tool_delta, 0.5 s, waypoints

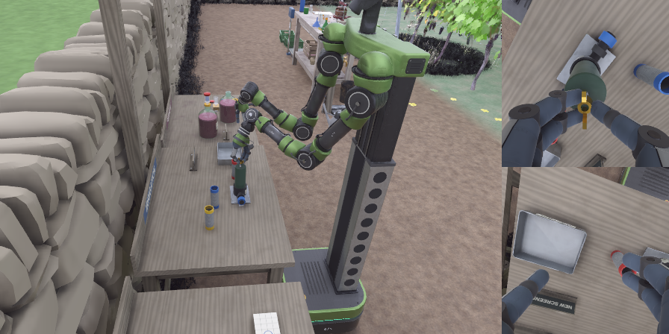R -15 922 1799, 0 100 0, 49 0 -87, 80, tips 0 -49 146, 12 48 147, -12 48 147. L -16 976 1507, 0 100 0, -80 0 -60, 5, tips 0 13 144, 12 -10 146, -12 -7 145. Base. Camera 2016, 2 56 83, 100 -4 0

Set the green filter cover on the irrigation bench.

R452582499500500477501t500500500i500500500m500500500 L533517459500500500495t500489495i500511495m500508496 B500500500
